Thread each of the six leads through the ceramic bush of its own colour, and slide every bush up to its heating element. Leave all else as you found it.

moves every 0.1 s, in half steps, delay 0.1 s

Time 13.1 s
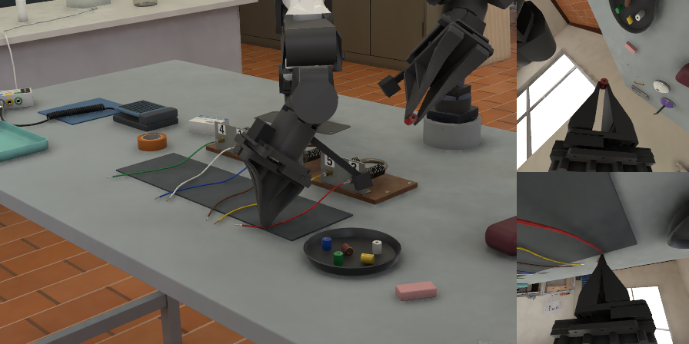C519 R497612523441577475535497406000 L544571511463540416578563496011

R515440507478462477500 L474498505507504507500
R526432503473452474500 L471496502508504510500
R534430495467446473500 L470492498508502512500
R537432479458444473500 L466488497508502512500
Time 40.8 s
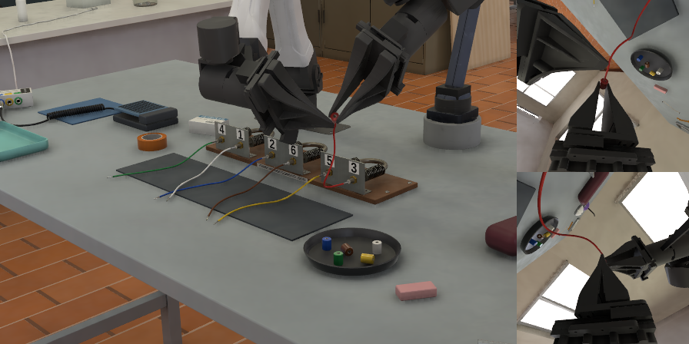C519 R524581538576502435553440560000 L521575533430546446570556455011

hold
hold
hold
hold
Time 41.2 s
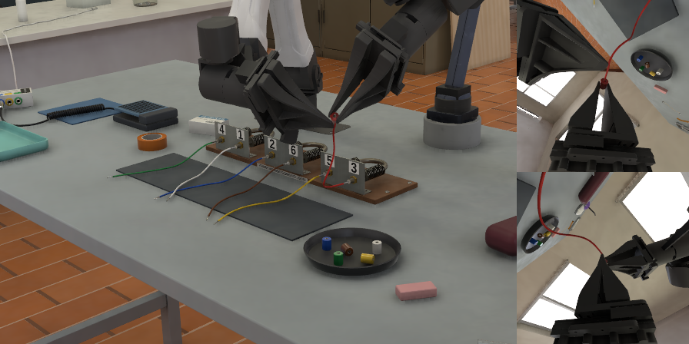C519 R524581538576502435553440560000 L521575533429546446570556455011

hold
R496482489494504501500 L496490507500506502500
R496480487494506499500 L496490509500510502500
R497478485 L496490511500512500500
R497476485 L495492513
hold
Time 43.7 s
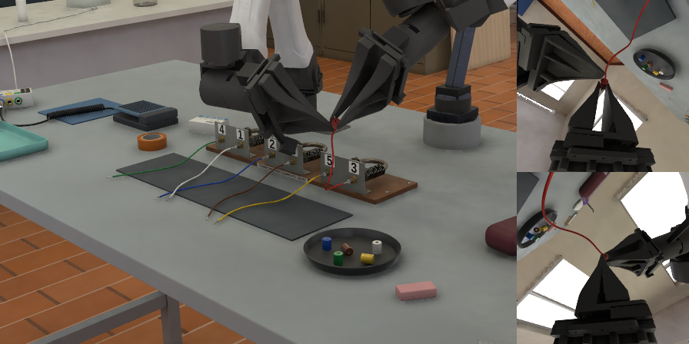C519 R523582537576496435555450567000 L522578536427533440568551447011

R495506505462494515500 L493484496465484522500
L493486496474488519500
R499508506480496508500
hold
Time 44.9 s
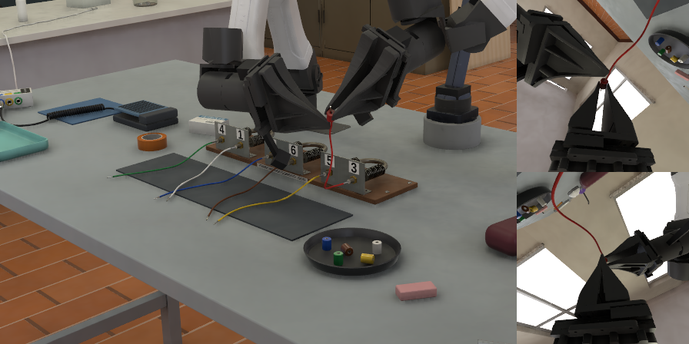C519 R522580537577490437557467575000 L521574535429515431565551444011

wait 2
R498502500500500498500 L500502500
R495486493496504497500 L498492498498500502500
R496482491497504495500 L498490500
R496482491497504493500 L498490500496500501500
R496482491
L498490500496500501513
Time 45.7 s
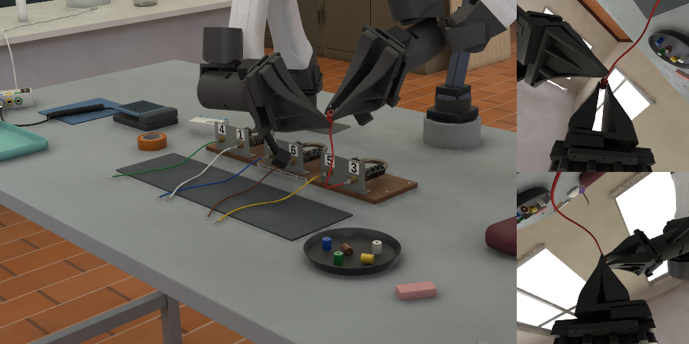C519 R522579537577489437556465575000 L521574535429515431566550444011

L496490501498500502500
hold
hold
hold
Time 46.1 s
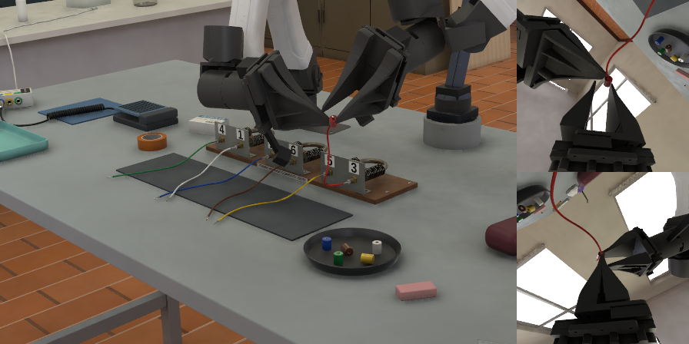C519 R522579537577489437556464575000 L521574535429515431566550443024

hold
hold
hold
hold
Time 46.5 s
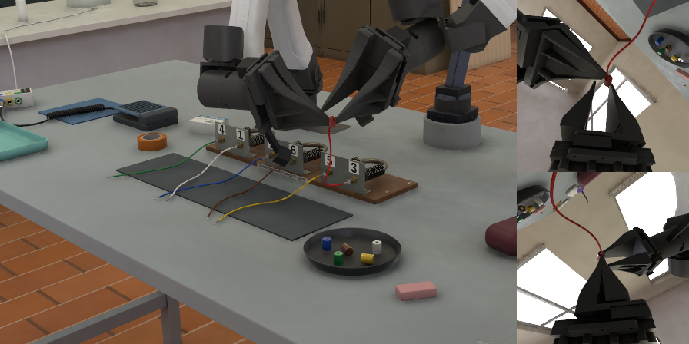C519 R522579537577489437556464575000 L521574535429515431566550443024

hold
hold
hold
hold
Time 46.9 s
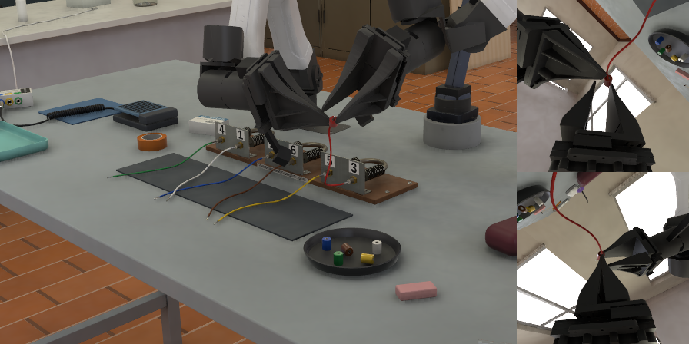C519 R522579537577489437556464575000 L521574535429515431566550443024

hold
R497490493498502498500 L495488487503498505500
R499488496503500495500 L495488474506496509500
R498488498 L493488472
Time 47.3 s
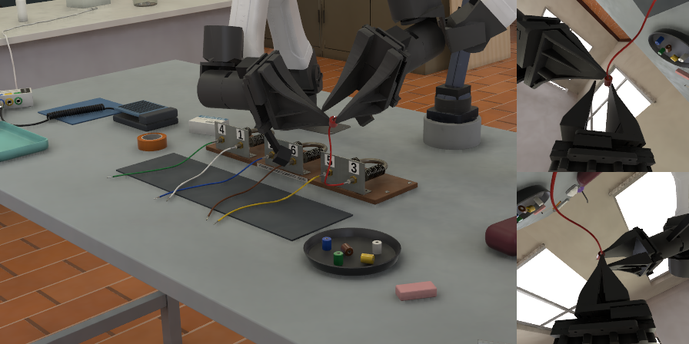C519 R523578537577489437556464575000 L521574535429515431566550443024

hold
L492488490507500507500
hold
hold
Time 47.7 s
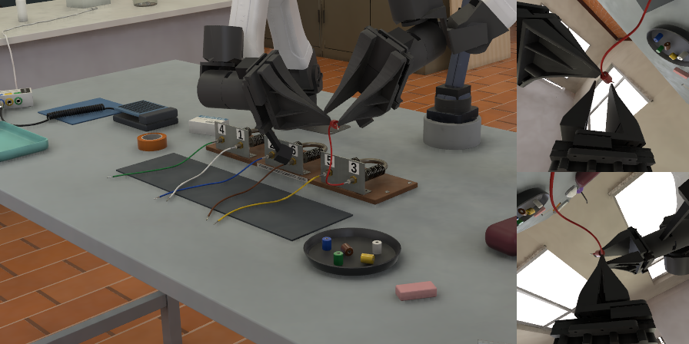C519 R523578537577489437555461574000 L521574531431515430567551446024

hold
L492488498503502505476
R497490495498502500500 L492488498
hold
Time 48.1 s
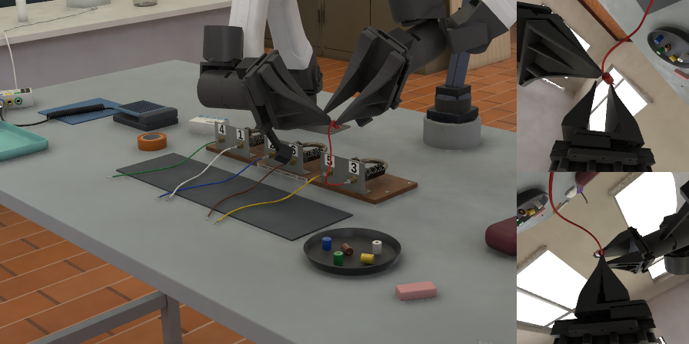C519 R523578537577489437555461574000 L521574532430516430566552446000

hold
hold
hold
hold
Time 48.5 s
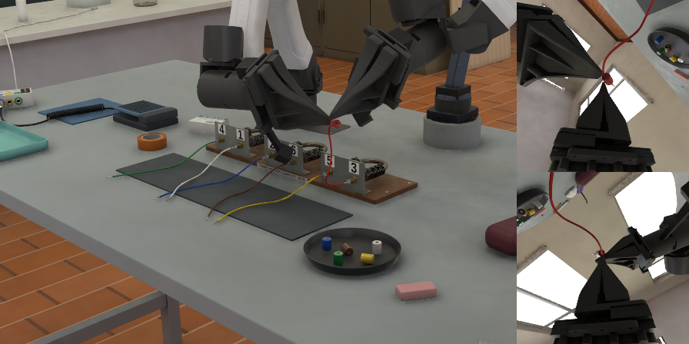C519 R523578537577489437555461574000 L521574532430516430566552446000

hold
hold
hold
hold
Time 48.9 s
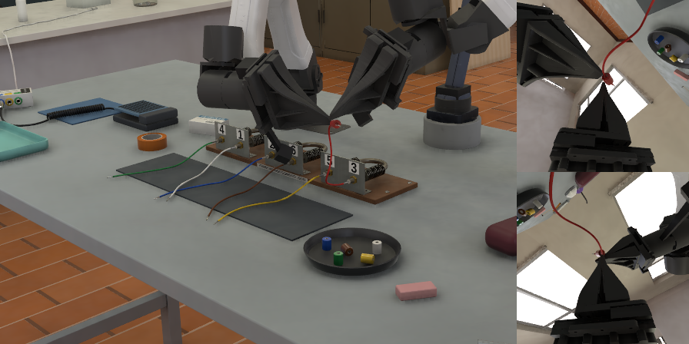C519 R523578537577489437555461574000 L521574532430516430566552446000

hold
hold
hold
hold
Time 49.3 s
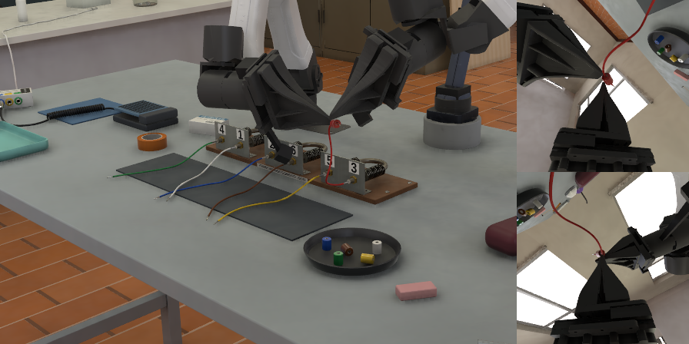C519 R523578537577489437555461574000 L521574532430516430566552446000

hold
hold
hold
hold
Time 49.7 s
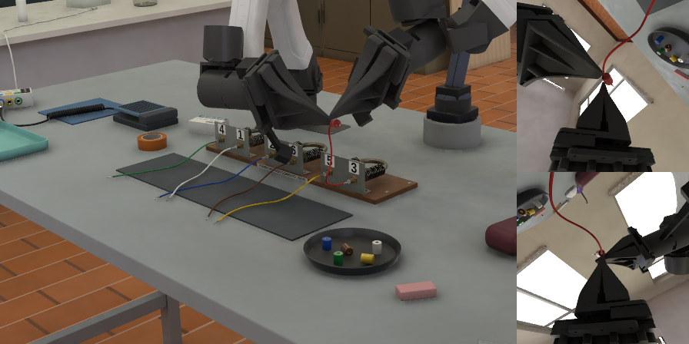C519 R523578537577489437555461574000 L521574532430516430566552446000

hold
hold
hold
hold
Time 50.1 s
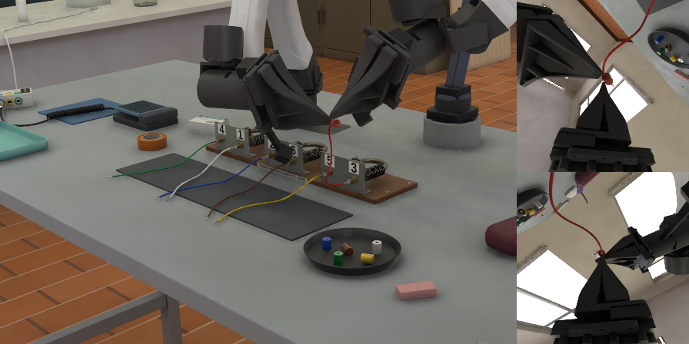C519 R523578537577489437555461574000 L521574532430516430566552446000

hold
hold
hold
hold
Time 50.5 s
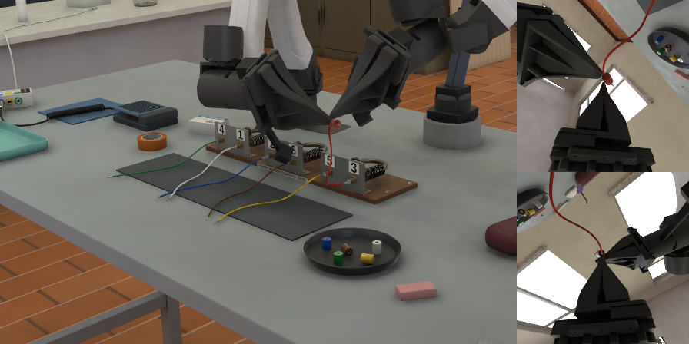C519 R523578537577489437555461574000 L521574532430516430566552446000

hold
hold
hold
hold
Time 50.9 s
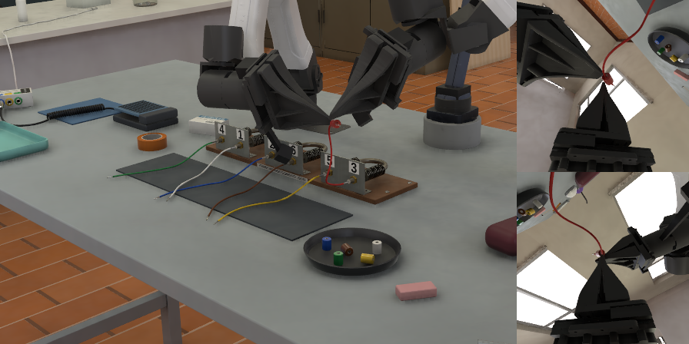C519 R523578537577489437555461574000 L521574532430516430566552446000

hold
hold
hold
hold
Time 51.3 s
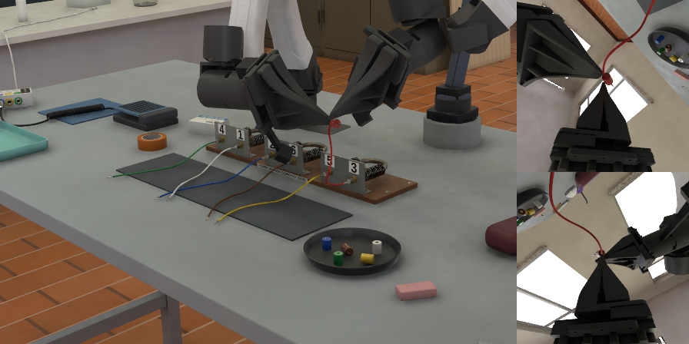C519 R523578537577489437555461574000 L521574532430516430566552446000

hold
hold
R497490495496502501500 L515488507502500502500
R497490495493502503500 L531490517502498500500
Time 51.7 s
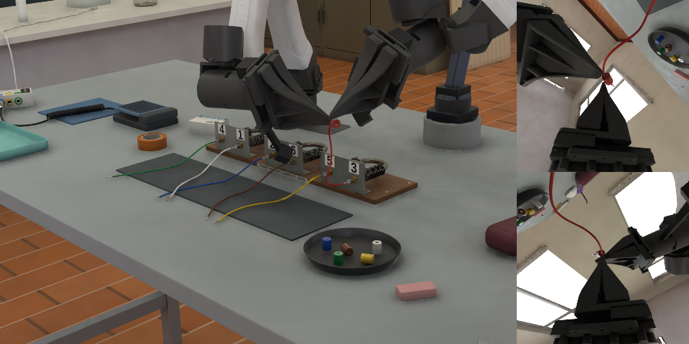C519 R523578537577489437555461574000 L521574532430516430566552446000

R496490497491502504500 L535490517
R496492497 L533492511502496500534
R498494500491504504500 L519490506509494504500
R498498502 L509488498517488507500
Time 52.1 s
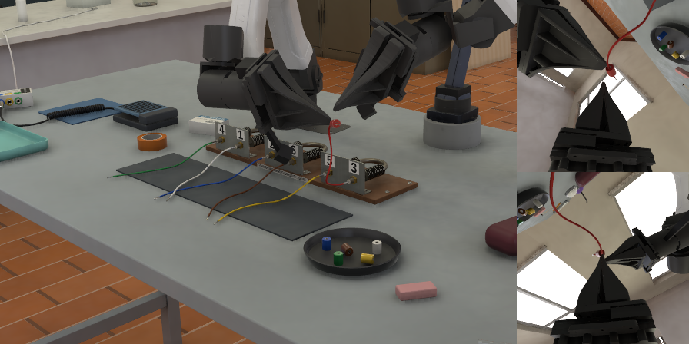C519 R523578537577489437555462574000 L523570534429514431564554446020

R500498502491504504500 L506498493525484509500
R500498502491504504500 L504502491533478511500
R500496502491504504500 L500504488536474513500
R500494502489504504500 L501514486540472512500
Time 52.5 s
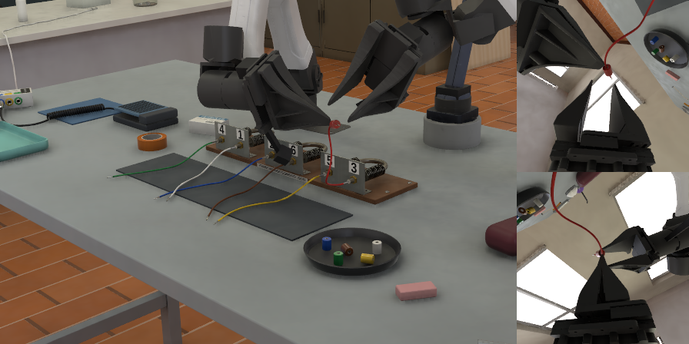C519 R523579537577489437556463574000 L524572533433520429566561455034

R500494500489504504500 L502524490543472511500
R500494500489504504500 L504530493543474509500
R498494500489504504500 L504530493542476506500
L506526493536480505500
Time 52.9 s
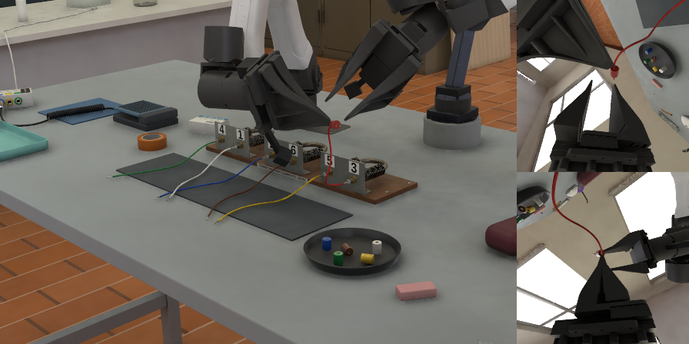C519 R523579537577488437556465575000 L523573533438529427564572473034

L504520493528484504500
hold
R500498502493504503500
hold
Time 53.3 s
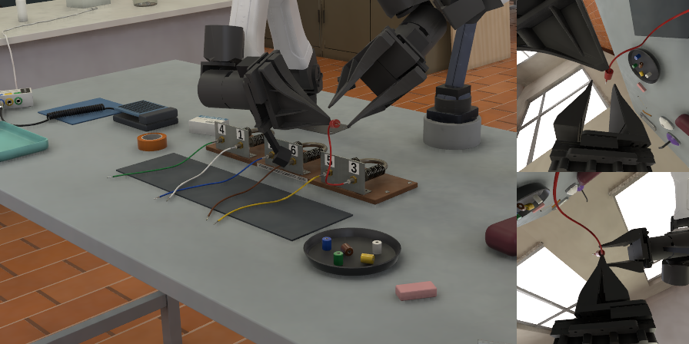C519 R523578537577488437556466576000 L524575533442535427564576486034

hold
hold
R498494500
hold
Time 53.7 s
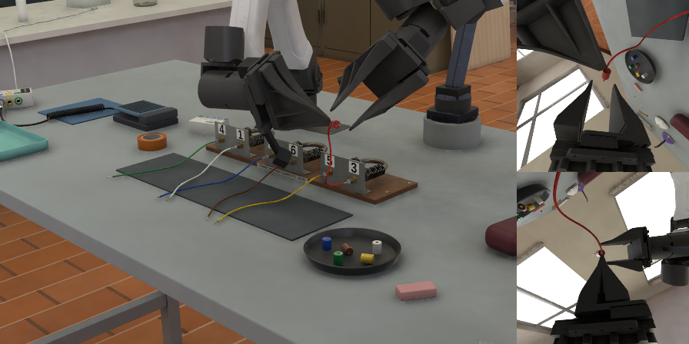C519 R523579538577488437557467576000 L524576533443537427564576488034

hold
hold
hold
hold
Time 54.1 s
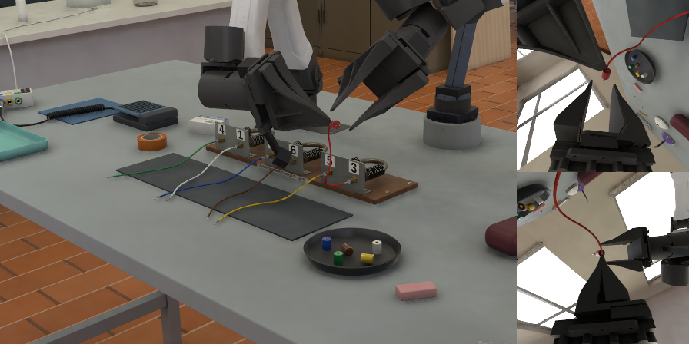C519 R523579538577488437557467576000 L524576533443537427564576488034

hold
hold
hold
hold
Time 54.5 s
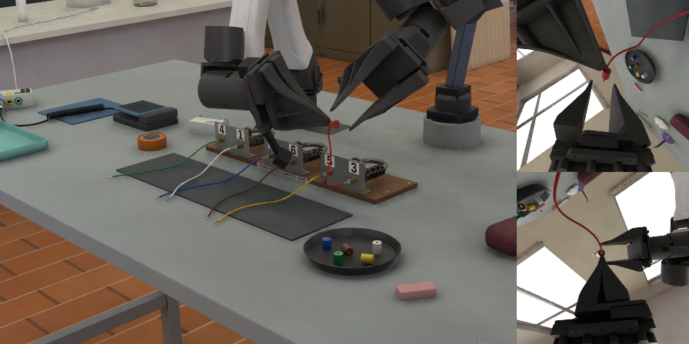C519 R523579538577488437557467576000 L524576533443537427564576488034

hold
hold
hold
hold
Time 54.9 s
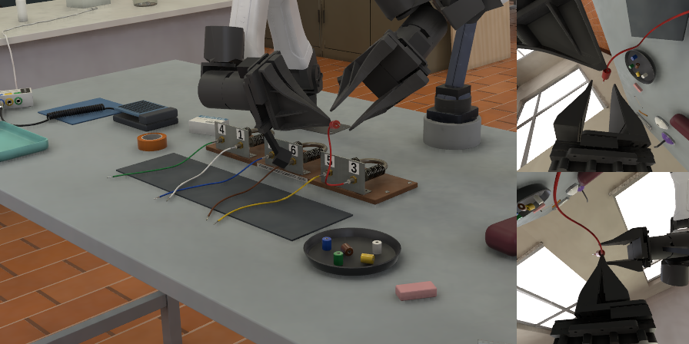C519 R523579538577488437557467576000 L524575533443537427564576488034

hold
hold
hold
hold
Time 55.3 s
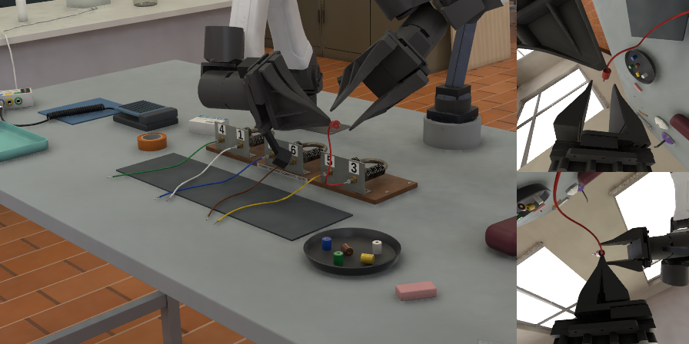C519 R523579538577488437557467576000 L524575533443537427564576488034

hold
R502490502498498502500 L497504493501504494500
R505488505500494500500 L500504490498508489500
R507488506502492498500 L501506486497512485500
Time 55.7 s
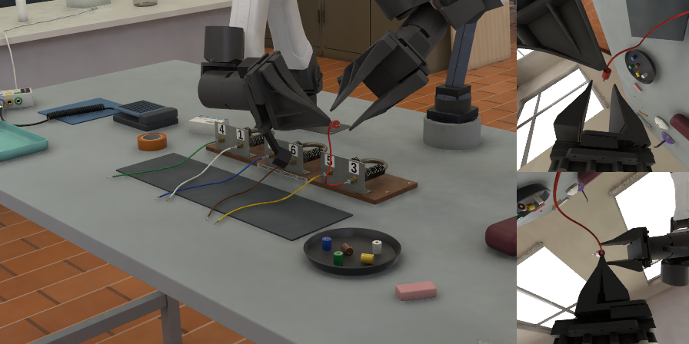C519 R523579538577488437557467576000 L524576533442537427564576488034

R509490508 L503508486496514481500
L500506490
L499504496496512487500
L498500500
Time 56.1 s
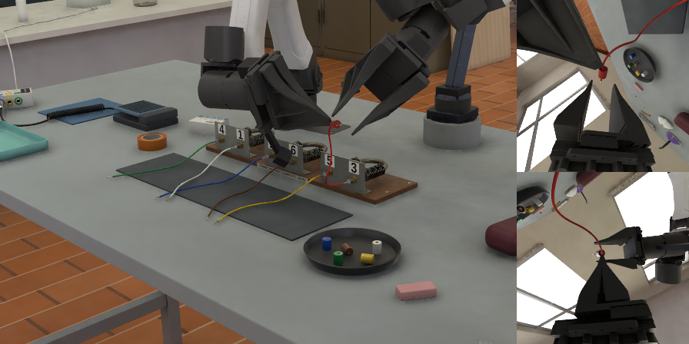C519 R523579538578488438555465576000 L525577530442539428568572484034

R504488503
hold
L498496498500502498497
L498496498500502498497
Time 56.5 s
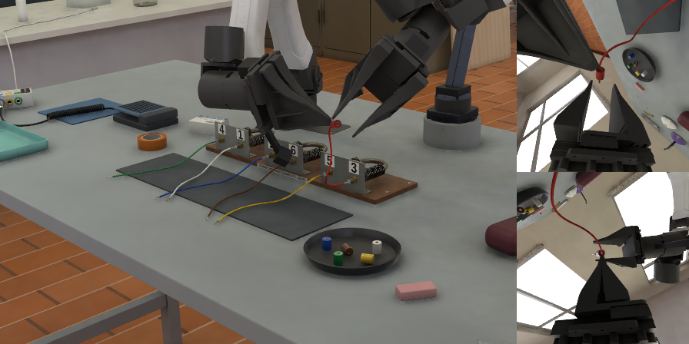C519 R523579538578488438555465576000 L525577531441540430569570482034

hold
hold
hold
hold
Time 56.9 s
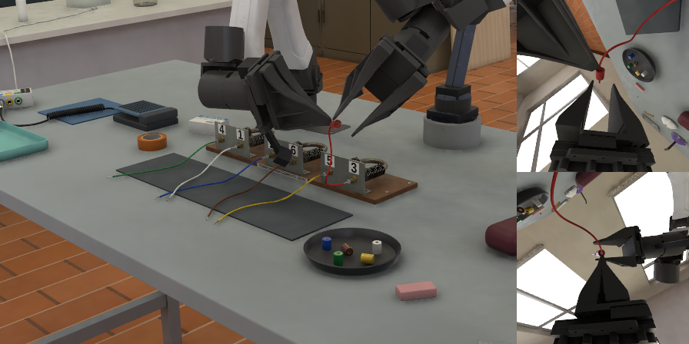C519 R523579538578488438555465576000 L525577531441540430569570482031

hold
hold
hold
hold
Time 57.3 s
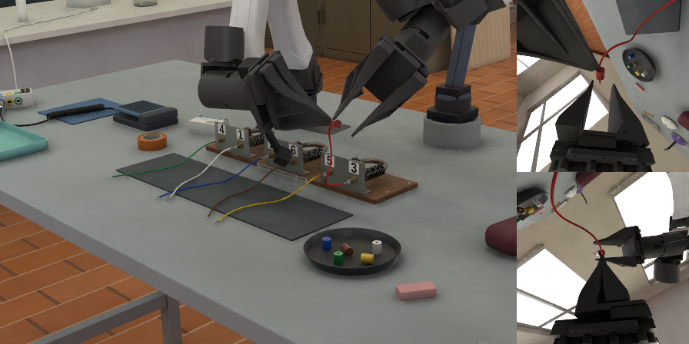C519 R523579538578488438555465576000 L525577531441540430569570482031

hold
hold
hold
hold
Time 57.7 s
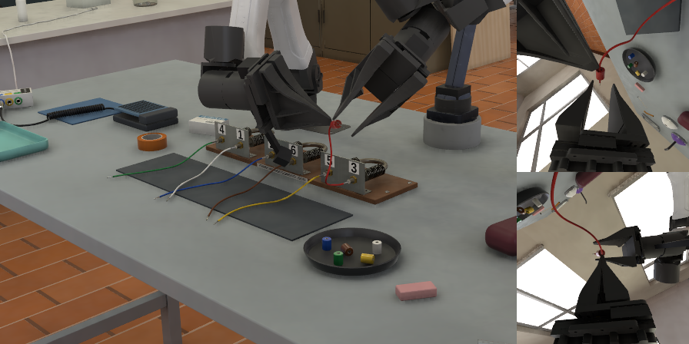C519 R523579538578488438555465576000 L525577531441540430569570482031

R507490507507492497500 L495494505502506500500
R512490513514490493500 L492492511506508501500
R512490513514488491500 L491492513
L492492509
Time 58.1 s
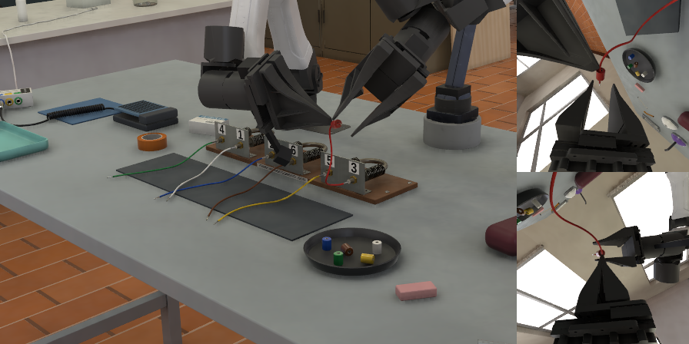C519 R524579539579489439553462576000 L524578531440540431569570481031

hold
hold
R504490503500496500500
L495490503502504502469
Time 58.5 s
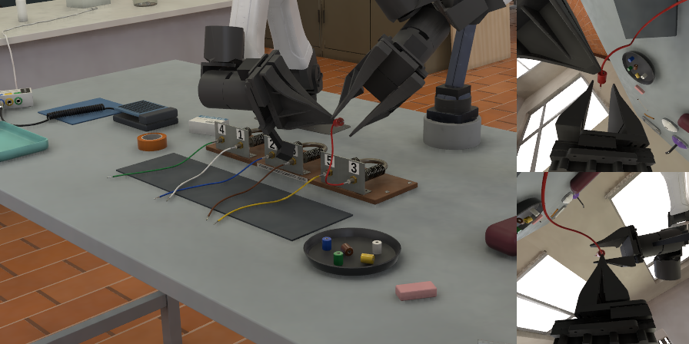C519 R525579540579489440550457575000 L524578532439541432568571481031

hold
hold
hold
hold
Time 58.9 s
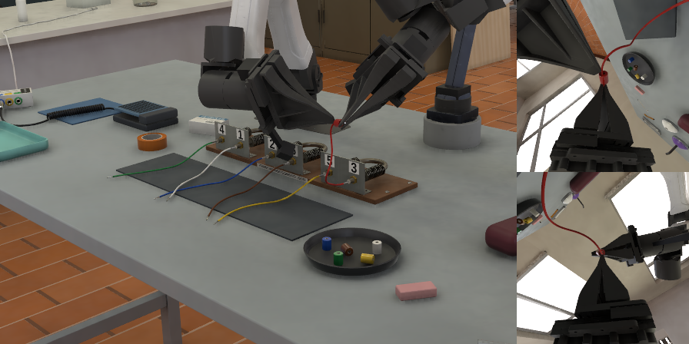C519 R524579540579489440550457575000 L524578532439541432568571481001

hold
hold
R503504484500500500500 L502498488
R502516468502502500500 L507506477
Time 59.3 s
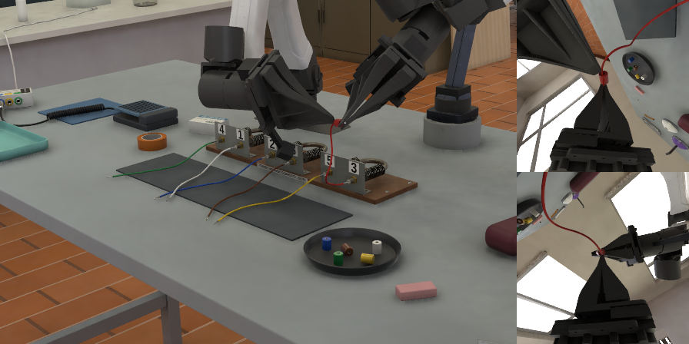C519 R525579540579489440550457575000 L524578532439541432568571481001

R503526454 L508520463500502500500
R506536442 L507532455498502498500
R510546443 L508540453499504496500
R509546447 L503542456
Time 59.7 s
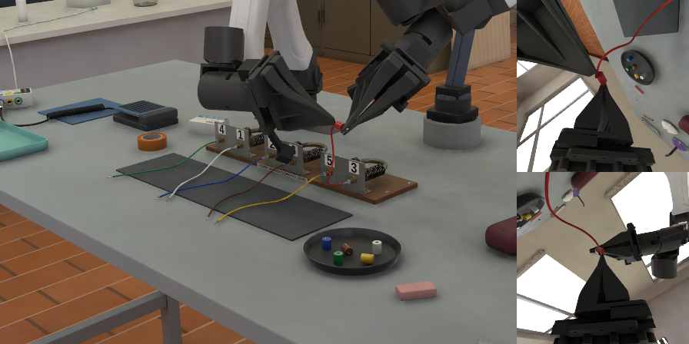C519 R525580535580489441551459576000 L525580527440541432569570482001

R508542449 L503542456
R506538448 L502544458
R504536452 L504536462
R502534458504504499512 L502530468
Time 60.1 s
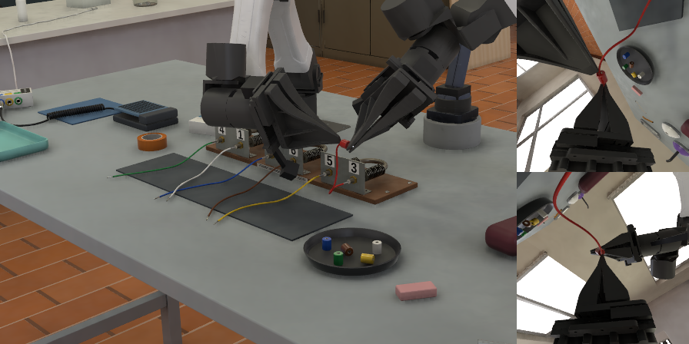C519 R526584529580489441551458576000 L526584521440542432569570482001

R502528468 L500522478
hold
R502518482504502499500 L497516495
R503514486506502499528
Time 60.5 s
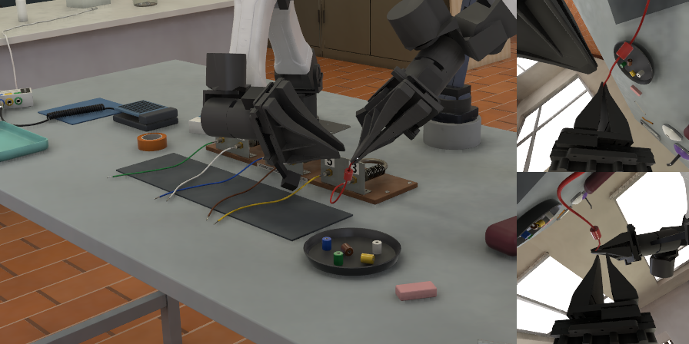C519 R526586526579489440551458575012 L527586517439542432569570481001

R503508495513506498500
R504502503522510500500 L503514496500504498500
R503500507532518502500 L507498493497510504500
R502498511542522504500 L513478486494520511500
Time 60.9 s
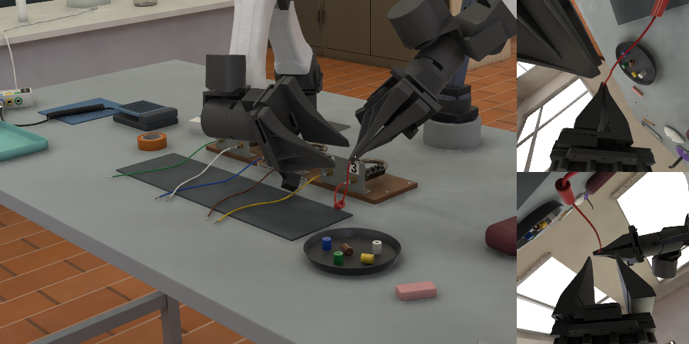C519 R526587526578492438552454572040 L526585517438541433568570480001

R500494510546526505500 L516468481491532514500
R497500505547528508500 L517456479488544520500
R491506502550528506500 L510446482485552524500
R488508500552530506500 L506454489485560524500
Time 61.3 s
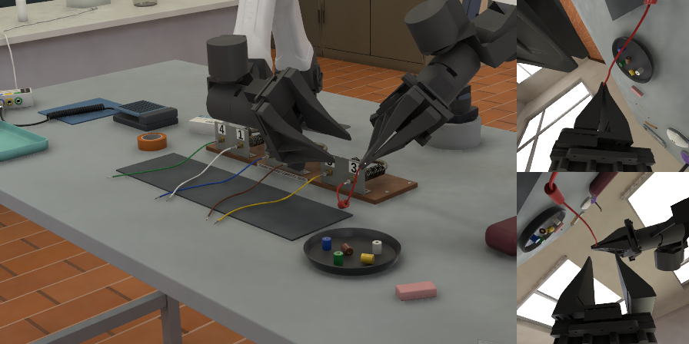C519 R526584526572503431559444558040 L530585512432539438564572474001

R486510499553530509500 L505476497489560516500
R488502500553528511500 L504496503492554511500
R488494500550528514500 L498502512493544507500
R491496506552526517500
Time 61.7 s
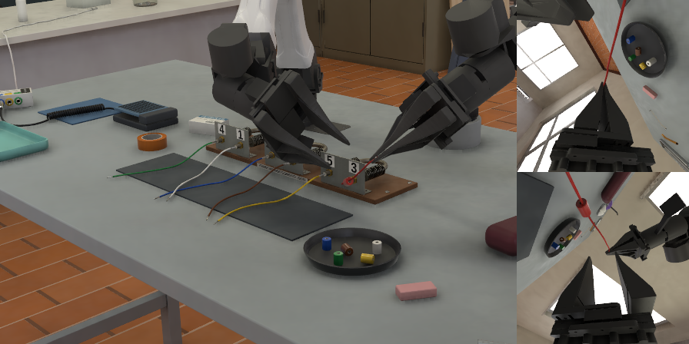C519 R525588526563522426565433536040 L532582508418532453553575459001

R493512515556526517500
R494528519560524516500
R495538524562524515500
R496538522562524515500
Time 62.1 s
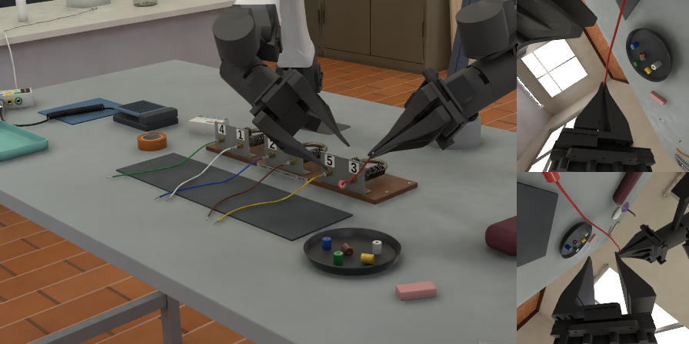C519 R524589526554543428571431513040 L531582510413530460548575453001

R498536522561520521500 L502512498
R501538525564516527500
R506542532567510534500
R508544540570508537500
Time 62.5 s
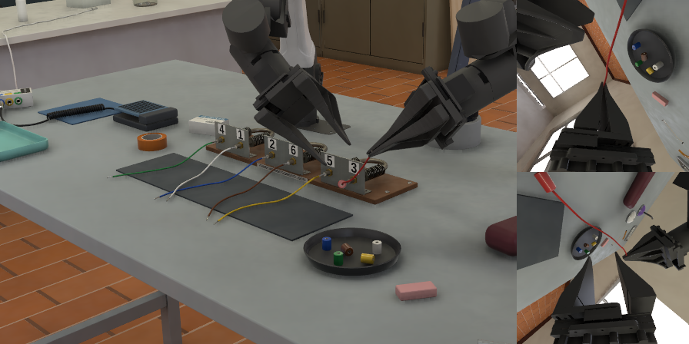C519 R525588526545560434577436494040 L531581511413530461547575453001

R509542549569504541500
R505542554569504541500
R505542558569506541500
R504542560570508539500
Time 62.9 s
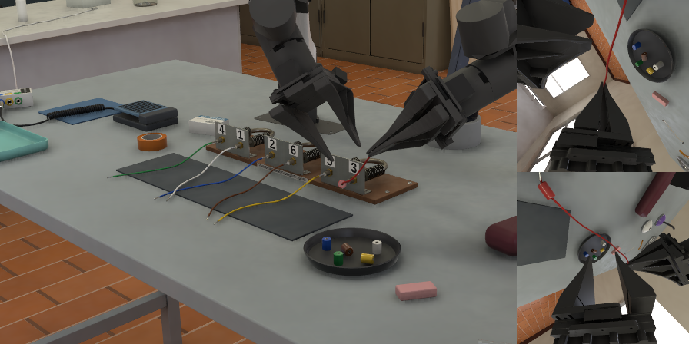C519 R528588526533579449585452479040 L531581511413530461547575453001

R504542562566508538500
R503544568562510537500
R503548574554512537500
R503550578548512536500
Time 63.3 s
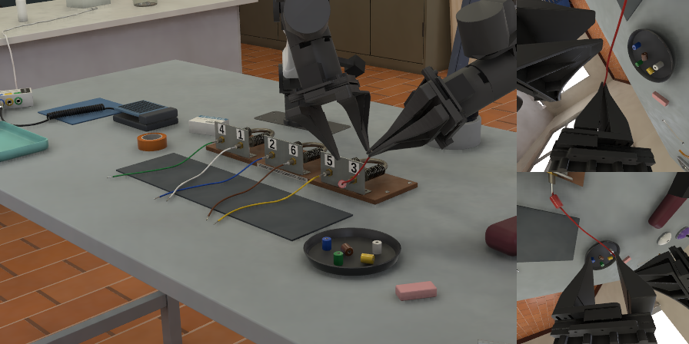C519 R531589526519591463590469471040 L531581511413530461547575453001

R501552576542512533500
R498548561533510527500
R494536538522508521500
R491518527
